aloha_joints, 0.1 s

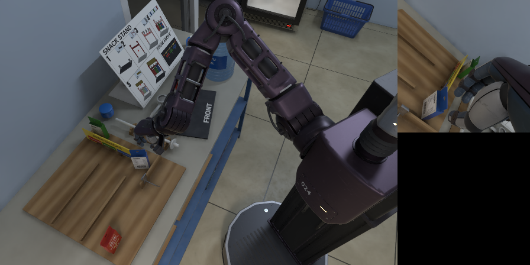R joints -19 125 0 126 64 -64 115, 415 -388 245, 2 -3 -100, 57 -82 3, 18, tips 12 24 104, 20 55 105, 5 55 105, -8 34 56, -18 32 50. Torso joints 675. Base. Camera 504 85 962, -28 -50 -82, -87 49 0
[-0.330, 2.188, -0.003, 2.198, 1.109, -1.115, 2.009, 0.23, 0.012, 0.024, 0.104, 0.020, 0.055, 0.105, 0.005, 0.055, 0.105, -0.008, 0.034, 0.056, -0.018, 0.032, 0.050, 0.675, 0.000, 0.000, 0.000]

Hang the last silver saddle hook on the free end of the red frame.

[-0.589, 2.196, 0.097, 2.127, 0.982, -1.076, 2.146, 0.23, 0.012, 0.024, 0.104, 0.020, 0.055, 0.105, 0.005, 0.055, 0.105, -0.008, 0.034, 0.055, -0.018, 0.032, 0.050, 0.675, 0.000, 0.000, 0.000]
